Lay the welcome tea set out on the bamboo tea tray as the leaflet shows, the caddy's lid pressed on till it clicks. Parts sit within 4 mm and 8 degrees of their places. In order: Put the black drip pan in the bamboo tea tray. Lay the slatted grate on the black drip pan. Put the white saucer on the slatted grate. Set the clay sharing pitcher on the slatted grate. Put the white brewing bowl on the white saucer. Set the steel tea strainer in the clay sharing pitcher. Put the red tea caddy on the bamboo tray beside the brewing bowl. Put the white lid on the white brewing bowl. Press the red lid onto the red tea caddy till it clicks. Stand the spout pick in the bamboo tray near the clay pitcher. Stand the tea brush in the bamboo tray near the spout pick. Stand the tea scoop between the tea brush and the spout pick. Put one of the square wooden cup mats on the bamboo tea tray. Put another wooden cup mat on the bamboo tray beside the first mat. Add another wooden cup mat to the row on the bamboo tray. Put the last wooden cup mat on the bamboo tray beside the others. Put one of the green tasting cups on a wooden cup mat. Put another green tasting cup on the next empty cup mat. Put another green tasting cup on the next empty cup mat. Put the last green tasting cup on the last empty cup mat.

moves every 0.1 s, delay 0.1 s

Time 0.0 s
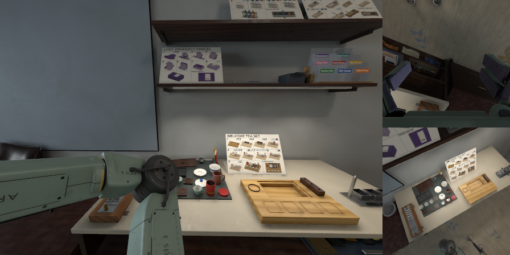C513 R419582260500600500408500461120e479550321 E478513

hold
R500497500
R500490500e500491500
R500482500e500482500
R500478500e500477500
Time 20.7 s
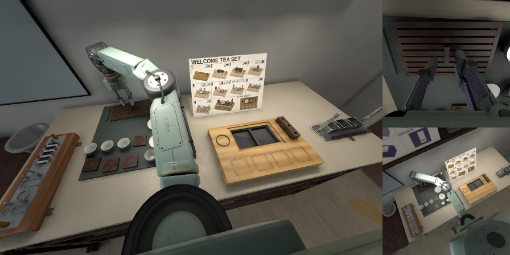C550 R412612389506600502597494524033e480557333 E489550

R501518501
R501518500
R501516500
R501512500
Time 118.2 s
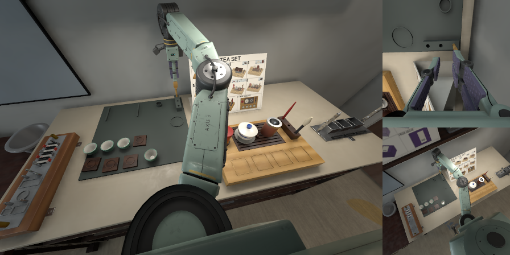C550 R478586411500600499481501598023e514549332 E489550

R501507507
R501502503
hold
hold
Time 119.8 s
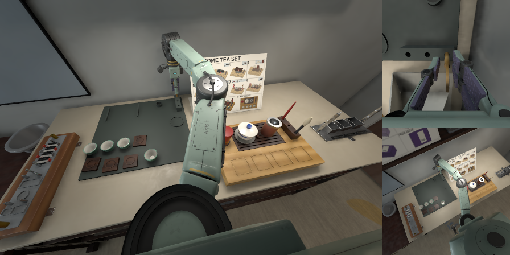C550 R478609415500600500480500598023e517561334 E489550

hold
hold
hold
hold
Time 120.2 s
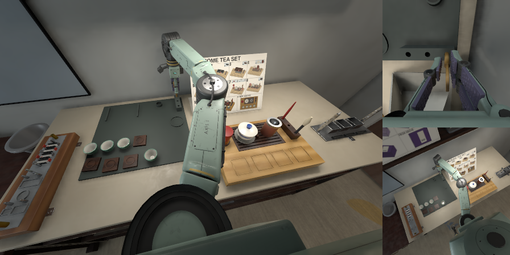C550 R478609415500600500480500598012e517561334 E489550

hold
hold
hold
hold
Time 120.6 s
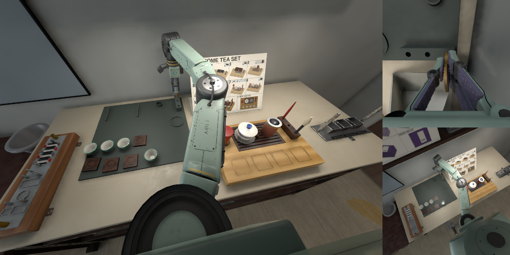C550 R478609415500600500480500598007e517561334 E489550

hold
R500491500
R500482500
R499474500
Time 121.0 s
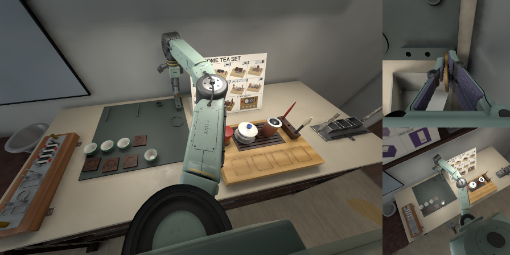C550 R478608415500600500480500598006e517560334 E489550

R500473497
R504477487
R509483474
R515488461
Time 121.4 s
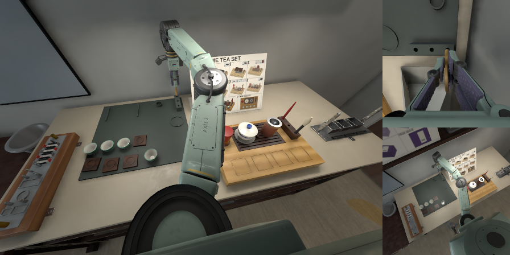C550 R478598413500600500480500598006e517555333 E489550

R519490453
R524492449499500500500
R528492449
R532492452
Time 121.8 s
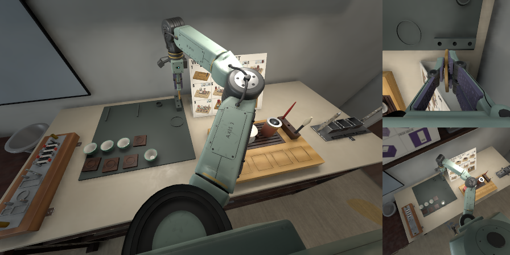C550 R485594395500600502479498598006e539552324 E489550

R536491455
R540492460
R544492464
R547492469
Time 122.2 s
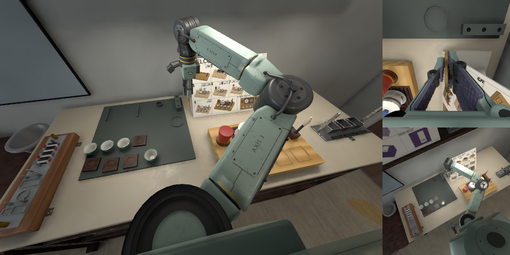C550 R500590377500600502480499598006e558550310 E489550

R549492473
R552492477e525491460
R554492480e521488460
R556491484e518493464
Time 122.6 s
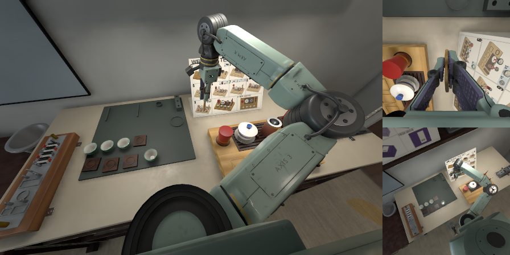C550 R520587366500600501479499598006e570549294 E489550

R555492488
R556493491
R556492492
R556492493
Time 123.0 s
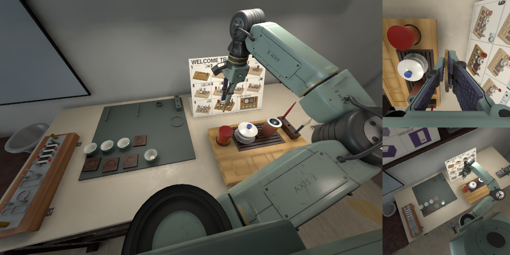C550 R542583361500600500479499598006e577548281 E489550

R556492495e504492482
R557492495e501487483
R557491495e500489487
R557492495e501496492
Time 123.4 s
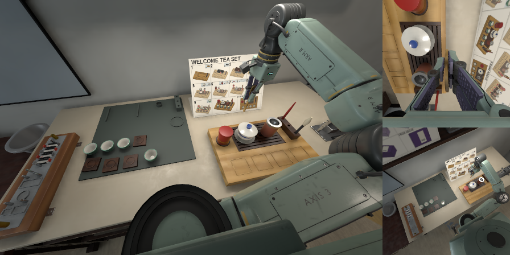C550 R565580359500600500480500598006e580546273 E489550

R555492495
R555492493
R556492491
R555494489
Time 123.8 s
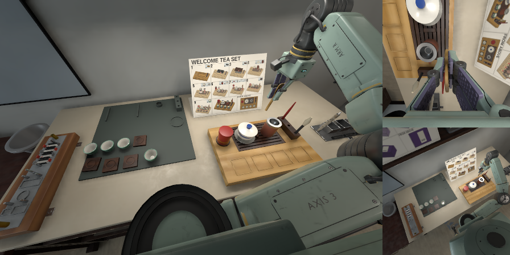C550 R589577356499600500479500598006e580545271 E489550

R553498488
R548507486
R542516486
R527529490
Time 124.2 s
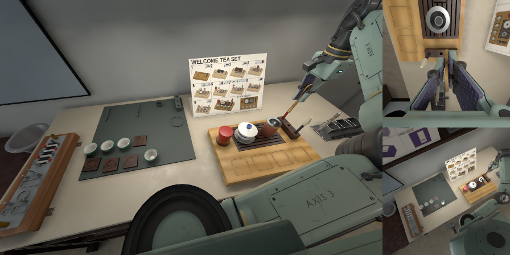C550 R610576351499600500480500598006e580546272 E489550

R511536496
R502534499
R500524501
R500512501
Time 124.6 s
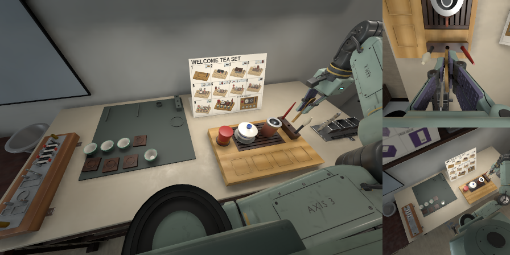C550 R618589348500600500479500598006e583552268 E489550

R500505500
hold
hold
hold
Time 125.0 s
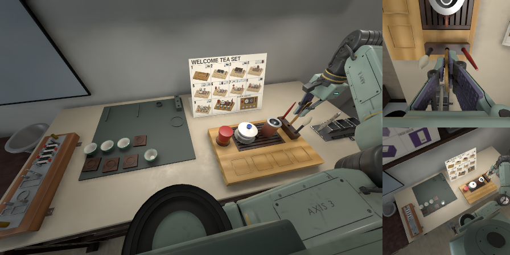C550 R618592349500600500480500598006e584554268 E489550

R499502500
R499504500
R500506500
R500506501
R500506501
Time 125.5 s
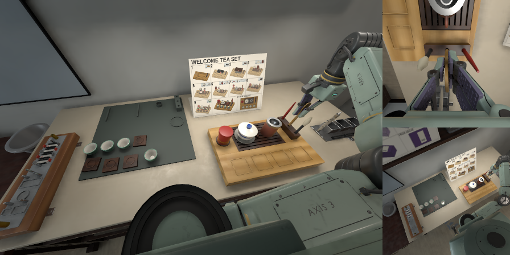C550 R617593349500600500480500598006e584554267 E489550

R499506500
R499506500
R500506500
R500506500
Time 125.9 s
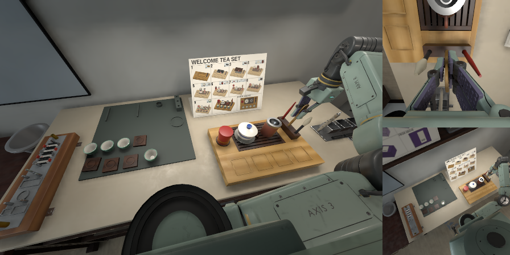C550 R617596349500600500480500598006e584556267 E489550

R500506500
R500506500
R500506500
R500506500
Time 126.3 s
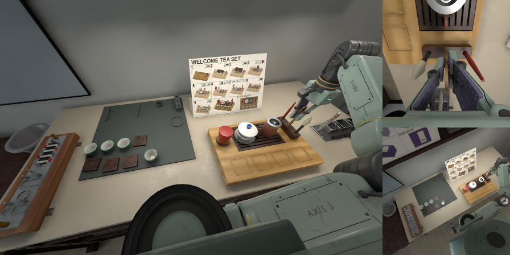C550 R617598349500600500480500598006e585557267 E489550

R500506500
R500506500
R500505500
hold
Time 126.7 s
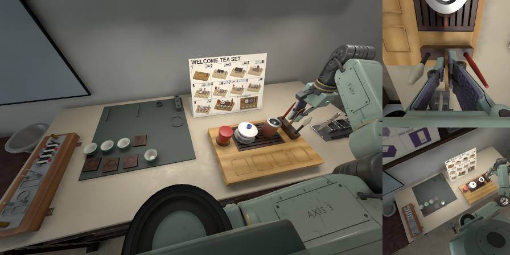C550 R617601349500600500480500598006e585558266 E489550

hold
R500501500500500500515
hold
hold
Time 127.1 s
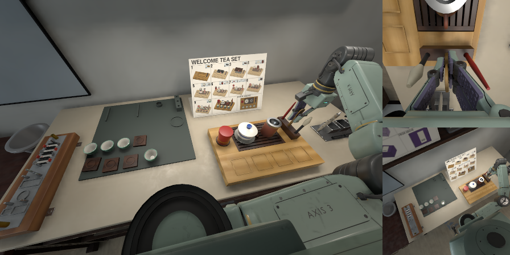C550 R617601349500600500480500598008e585558266 E489550

hold
R500498500
R500488500
R500476500
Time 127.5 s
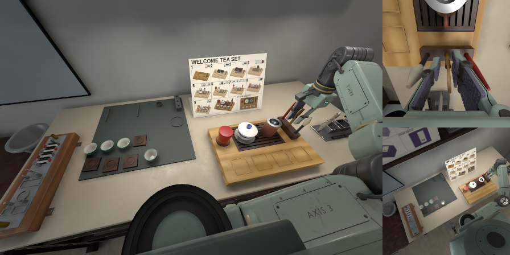C550 R617602349500600500480500598021e585558266 E489550

R500462500
R499455500
R492457501
R483467501499500500540
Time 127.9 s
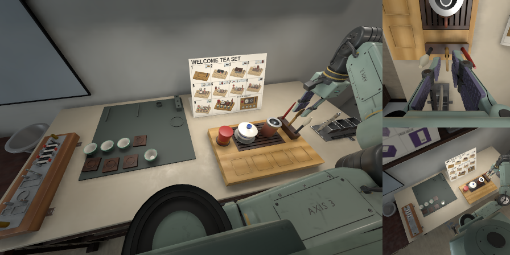C550 R617588349500600500480500598021e583551269 E489550

R467481502499500500540
R453495502500500500540
R445505502500500500540
R442510501500501501535
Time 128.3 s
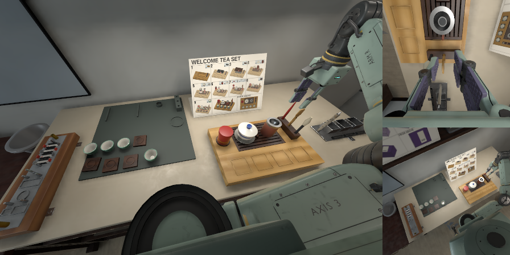C550 R605579349501600500479500598033e582547267 E489550

R443512501
R443513501
R443512500
R442513500
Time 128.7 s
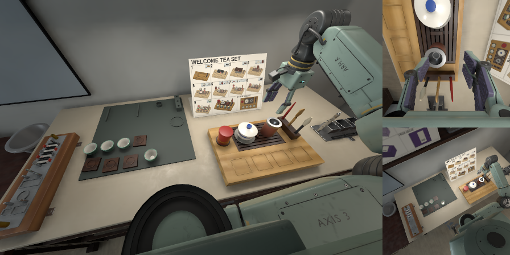C550 R582583350501600500480500598068e583547263 E489550

R443512499
R443512499500501501500
R442512498
R441513498
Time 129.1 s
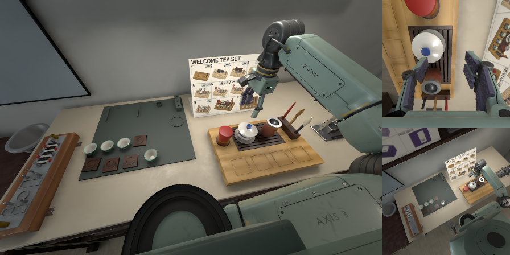C550 R559588349501600500481500598068e583548265 E489550

R443512497e494495516
R443512497e492493518
R443512496500501501500
R443512496
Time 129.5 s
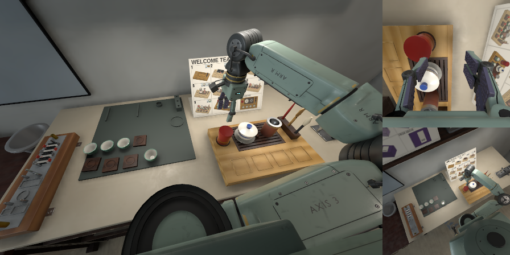C550 R535593348501600500481500598068e580545271 E489550

R442512495
R443512495
R445512495e487510537
R444512495500501501500e484512540
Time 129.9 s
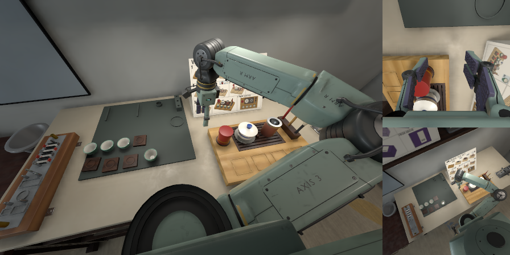C550 R511597346501600500482500598068e575543282 E489550

R443512494
R443512493
R442512492
R444511493e469511542
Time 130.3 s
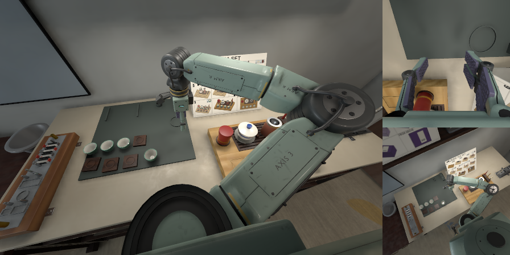C550 R488602343501600500483500599068e566545298 E489550

R444511492e466514542
R443512492500501501500e461509539
R443513491
R445512491
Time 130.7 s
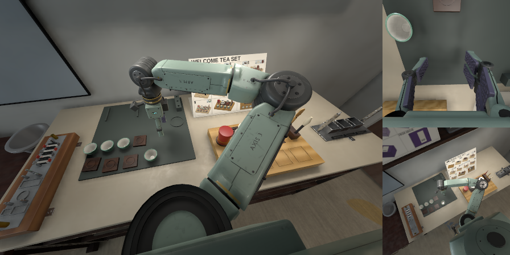C550 R465608339500600500484500599068e551548314 E489550

R449514492
R455515493
R469516495
R482515497
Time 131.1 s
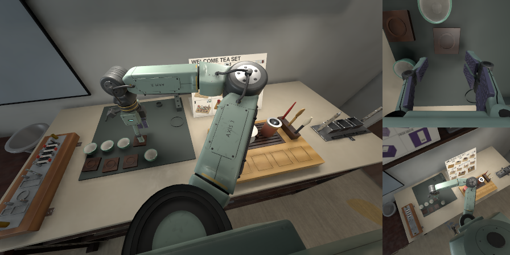C550 R444613336501600500484500599068e534548325 E489550

R493510499
hold
hold
hold
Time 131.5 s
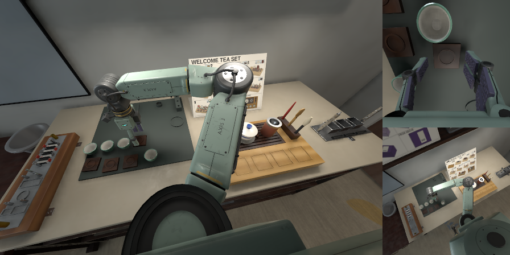C550 R439617335500600500484500599068e529549328 E489550

R501508500
R501516501500501500500
R500519501
R500515500
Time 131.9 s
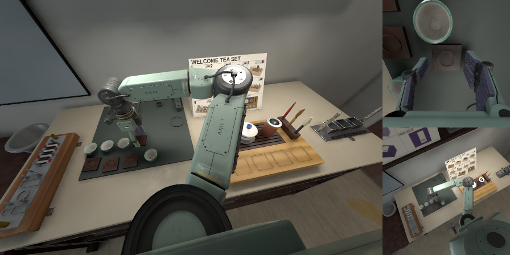C550 R439622335500600500485500599068e529551328 E489550

R500509499
hold
hold
R500500501500500500484
hold
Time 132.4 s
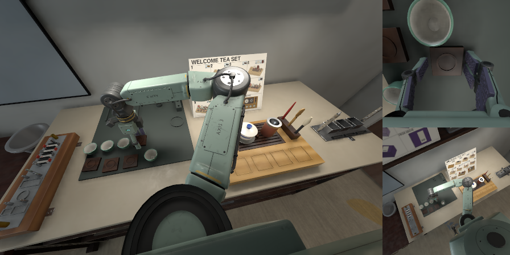C550 R439625335500600500485500599068e529553329 E489550

R500500500
hold
hold
hold
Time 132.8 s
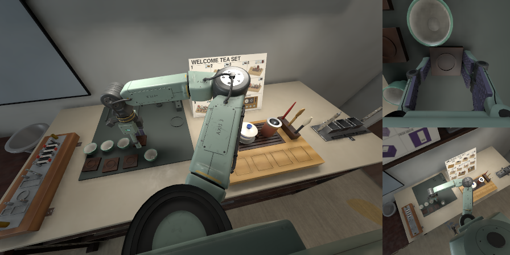C550 R439625335500600500485500599057e529553329 E489550

R500500500500500500493
hold
R500500500500500500504
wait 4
R501490500
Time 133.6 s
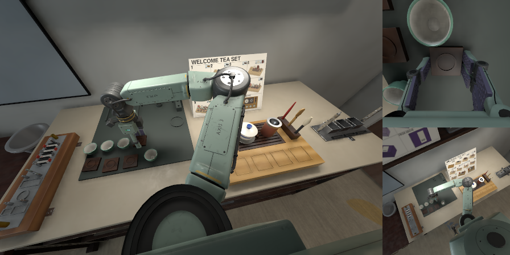C550 R439625335500600500485500599057e529553329 E489550

R504478500
R511467499
R520461498
R532461496
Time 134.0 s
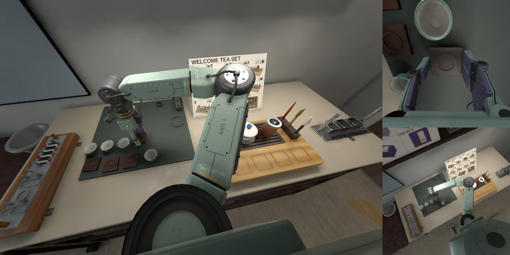C550 R441617335500600500485500599057e531549327 E489550

R541466495
R548472494
R552477493499499499500
R555482493
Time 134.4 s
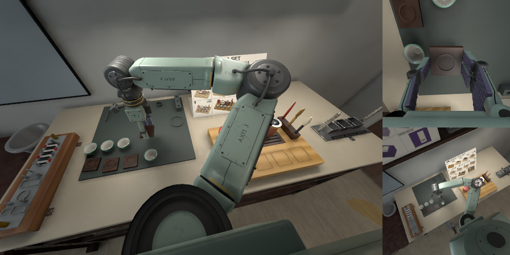C550 R456603333499600501485499599057e546544317 E489550

R556486494
R555490493
R557491493
R556493493500499500500
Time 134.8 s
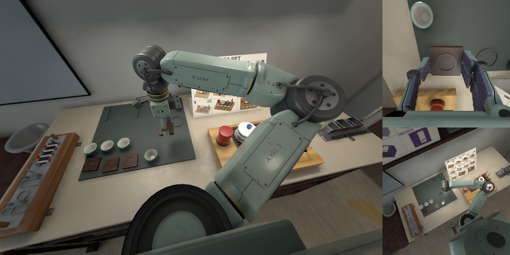C550 R479596331500600500484500599057e564546301 E489550

R556494493
R557496493499499499500e528508450
R556497493e522500447
R556497493e517494444
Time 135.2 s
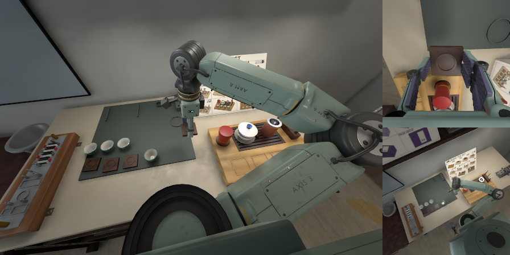C550 R502594328499600501483499599057e578552282 E489550

R556496494e513495445
R557496494500499500500e510499449
R556497494e505496451
R557497493e503498455
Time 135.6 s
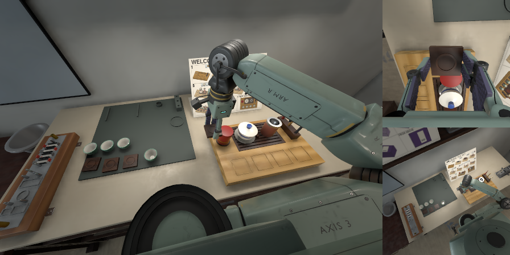C550 R525592326499600500482500598057e584550260 E489550

R557497493e499495459
R557497493e497494464
R556497493500499499500e497498471
R557497493
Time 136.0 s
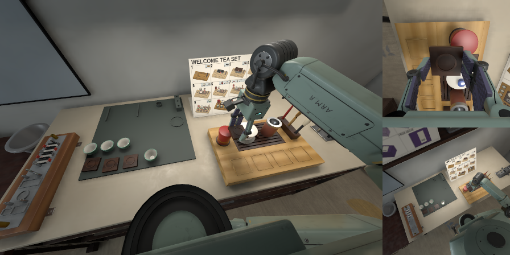C550 R548591323499600500482500598057e585549242 E489550

R556499494e497500480
R555500494e495492482
R556501493e496495486
R557504493500499499500
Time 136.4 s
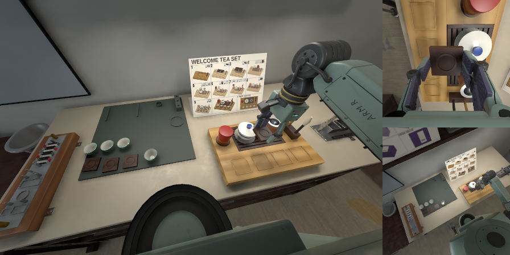C550 R572590320499600500481500598057e584549233 E489550

R557507494
R555510494
R555514494
R553522494
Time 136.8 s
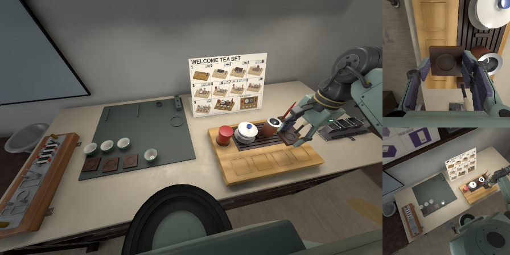C550 R594592318499600500480500598057e584552230 E489550

R547528495
R536534497
R525537499
R513533500
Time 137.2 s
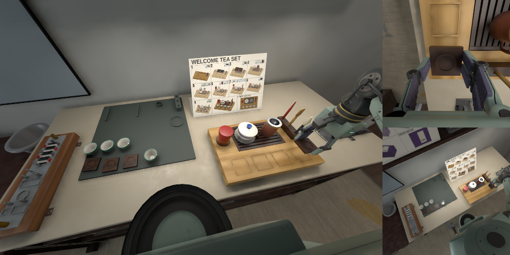C550 R614603315499600500480500598057e586559231 E489550

R505524501
R501513500
R500505501
hold
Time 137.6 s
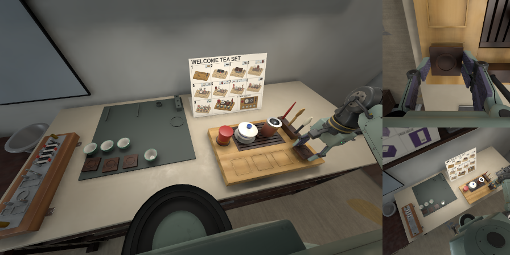C550 R618613315500600500480500598057e587564231 E489550

hold
R499503501500499500500
R499507501
R499509501500499500500
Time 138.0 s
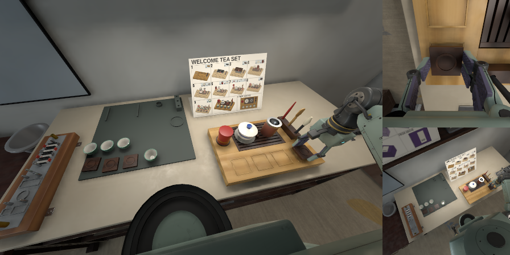C550 R618614315500600500480500598057e587564231 E489550

R500507501
hold
R500501500
hold
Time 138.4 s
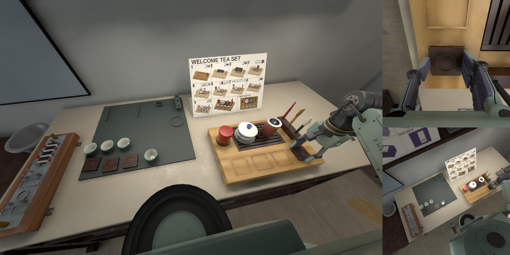C550 R617617316500600500479500598057e587566231 E489550

hold
R500501500500500500510
hold
hold
hold
